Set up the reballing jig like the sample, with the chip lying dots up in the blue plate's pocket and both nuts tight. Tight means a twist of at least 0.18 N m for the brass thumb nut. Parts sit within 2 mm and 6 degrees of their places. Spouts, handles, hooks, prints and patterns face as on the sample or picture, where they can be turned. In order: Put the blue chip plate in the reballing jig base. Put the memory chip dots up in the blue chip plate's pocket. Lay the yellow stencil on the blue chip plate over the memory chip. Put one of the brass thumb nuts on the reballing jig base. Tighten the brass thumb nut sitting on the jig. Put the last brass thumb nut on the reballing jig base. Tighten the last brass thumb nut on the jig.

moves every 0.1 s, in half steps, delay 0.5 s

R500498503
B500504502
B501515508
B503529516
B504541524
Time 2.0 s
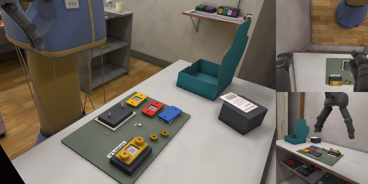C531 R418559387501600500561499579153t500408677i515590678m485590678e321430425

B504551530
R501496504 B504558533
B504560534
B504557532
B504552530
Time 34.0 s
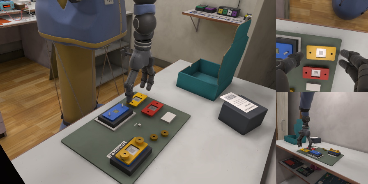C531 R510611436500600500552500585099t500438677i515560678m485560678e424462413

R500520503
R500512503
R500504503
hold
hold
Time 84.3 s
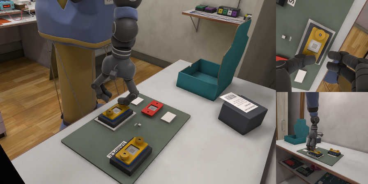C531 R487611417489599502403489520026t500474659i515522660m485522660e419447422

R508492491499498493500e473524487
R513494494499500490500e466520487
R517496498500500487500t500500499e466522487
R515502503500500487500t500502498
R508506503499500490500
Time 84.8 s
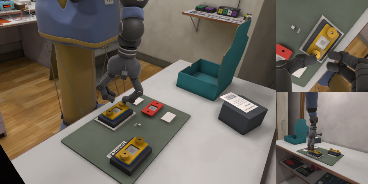C531 R492611417489599501401489503025t500475659i515522660m485522660e422449421

R501510502
R500510503
R500508503
R500506503
hold
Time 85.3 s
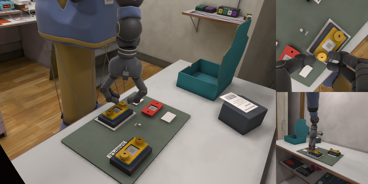C531 R496611416499600500400499503025t500475659i515522660m485522660e413454418

hold
hold
R498498501499502498500t500505500i500496500m500495500
R498498501499508498500
R500498503500530500500i500496500m500495500
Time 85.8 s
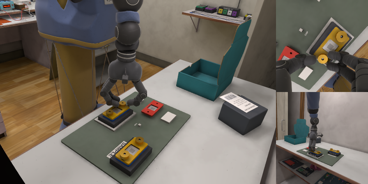C531 R496614415500600500400500503025t500475659i515522660m485522660e414456417

R500496503500550500500t500499499i500496500m500495500
R498498501500560500500i500499500m500495500
R497498500500562500500i500501500m500495500
R500496500498562501500t500503499i500499500m500499499
R503496500497562500500t500509497i500494498m500495497
R500498500497562500500t500513494i500490495m500491494
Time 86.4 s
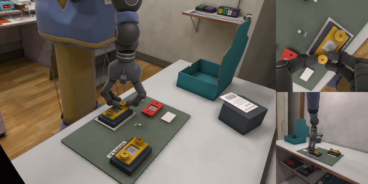C531 R496614415500600500402500518017t500479659i515519660m485517660e412458416

R498498501500560500500t500512494i500490495m500490494
R498498501500560500500t500512494i500489495m500488494
R498498501500562500500e491516492
R497498503499562498500
R497498503499562498500
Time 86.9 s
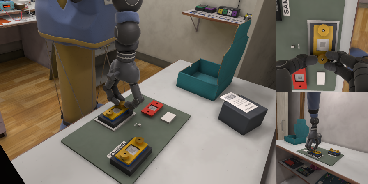C531 R496614415500600500428500569014t500480658i515517660m485516660e409462414

R497498503500562500500
R497498503500562500500
R497498503500562500500
R497498503499562498500
R497498503499562498500
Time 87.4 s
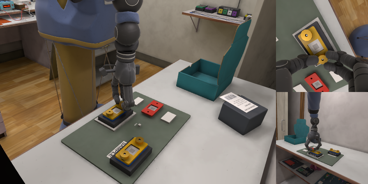C531 R496614415500600500477500597013t500481658i515517660m485515660e406465413

R500498503500560500500
R500498503500546500500
R498498501500530500500t500511495m500486492
R498498501500522500500
R500496503500494500500
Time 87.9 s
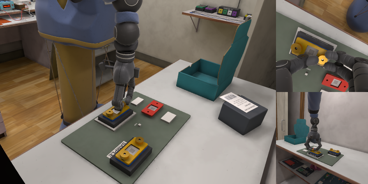C531 R495614415500600500534500594013t500481657i515515660m485516661e403469411

hold
hold
hold
hold
Rt500507497i500495497m500490495
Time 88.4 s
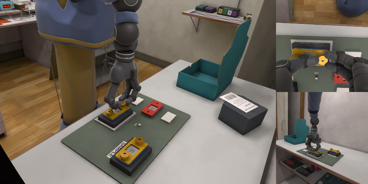C531 R495614415499600500562500579012t500481657i515514660m485517660e403471410

R500494503t500502499i500499499m500497499
R500484503t500499500i500501500m500501500
R500472503t500497500i500503500m500502500
R500450506t500496500i500504500m500503499
R497430508t500494500i500507500m500505499
R495418515t500487501i500515500m500513499
R494414524t500484506i500521509m500520508
R491422529500502500500t500480516i500520516m500519515
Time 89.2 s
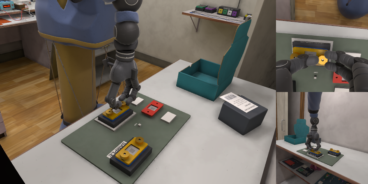C531 R495613415499600500557500582014t500481658i515515660m485519662e402469411

R491434529t500476516i500524515m500523515
R491448526t500483511
R494458524i500511504m500511504
R496470520i500505501
R496480514
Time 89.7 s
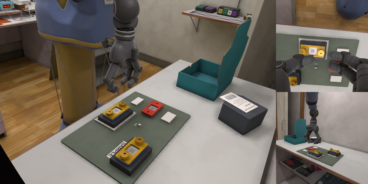C531 R494593419500600500557500582048t500465662i515534665m485535665e394461418

R497490508t500499500
hold
hold
hold
hold
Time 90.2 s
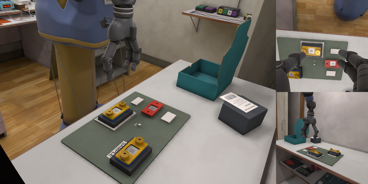C531 R492582424500600500557500582089t500444677i515555678m485555678e390456422

hold
hold
hold
hold
hold
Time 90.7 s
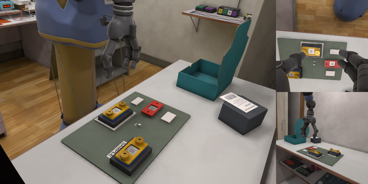C531 R492582424500600500557500582091t500443677i515556678m485556678e390456422

hold
hold
hold
hold
hold
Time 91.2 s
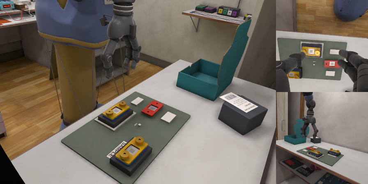C531 R492582424500600500557500582091t500443677i515556678m485556678e390456422

done
